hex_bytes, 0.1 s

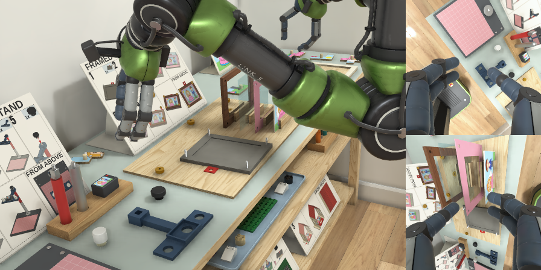R 231 411 1423, -37 90 22, 78 43 -45, 42, tips 0 -30 145, 12 29 147, -12 29 147. L -146 317 719, -34 94 6, -30 -17 94, 42, tips 0 30 146, 12 -29 147, -12 -29 147. Base. Camera 684, -3 44 90, 100 8 0

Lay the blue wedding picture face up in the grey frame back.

80083486A800800800AA68008008008008008008008008007E27ED866800800800A99800800800800800800800800800800800800
